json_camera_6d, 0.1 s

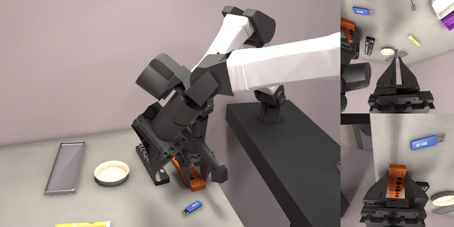R 70 182 890, -5 80 60, -94 17 -30, 42. L -27 113 691, -49 56 66, -57 37 -74, 10. Camera 589, 0 -89 -46
{"right": {"position": [0.070, 0.182, 0.890], "rotation": [0.345, 0.581, -0.737, -0.937, 0.172, -0.303], "gripper": 0.042}, "left": {"position": [-0.027, 0.113, 0.691], "rotation": [0.659, 0.739, -0.140, -0.569, 0.368, -0.736], "gripper": 0.010}}

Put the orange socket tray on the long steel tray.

{"right": {"position": [0.071, 0.170, 0.885], "rotation": [0.354, 0.581, -0.733, -0.934, 0.181, -0.307], "gripper": 0.032}, "left": {"position": [-0.027, 0.113, 0.691], "rotation": [0.659, 0.739, -0.140, -0.569, 0.368, -0.735], "gripper": 0.000}}
